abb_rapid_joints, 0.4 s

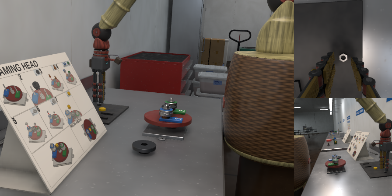R joints 11 52 26 62 0 39 -9, 723 -128 48, 0 0 -100, -4 -100 0, 34. Torso joints 410. Camera 264 1150 373, 19 -95 -23, -98 -20 5
MoveAbsJ [10.6,52.0,26.3,62.5,0.3,38.8,-8.6], vmax, fine, tool0;
g_MoveTo 33.7;
Set_torso [410.2];

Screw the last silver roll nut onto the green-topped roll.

MoveAbsJ [10.7,53.3,26.7,61.8,0.4,37.5,-8.3], vmax, fine, tool0;
g_MoveTo 6.7;
